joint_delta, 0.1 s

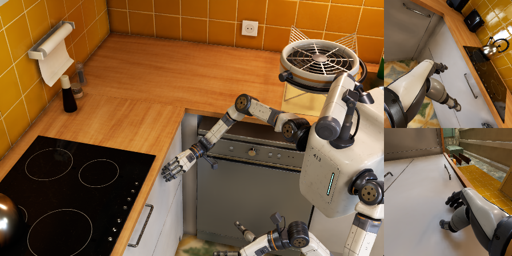R joints 15 83 -69 70 60 51 -17, 430 -500 824, 79 -26 -56, 56 68 47, 45, tips 15 17 124, 21 77 126, 4 77 125, -14 78 122, -27 80 109. L joints 30 19 -17 121 37 -76 96, 504 26 1035, 26 -91 -32, -87 -36 32, 96, tips 15 12 123, 21 -106 124, 4 -106 125, -13 -107 122, -28 -104 102. Torso joints 543. Camera 1048 718 2176, -40 -67 -62, -86 51 0

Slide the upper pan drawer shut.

R492515500525519498484502t500499500i500501500m500501500r499503500l500501500
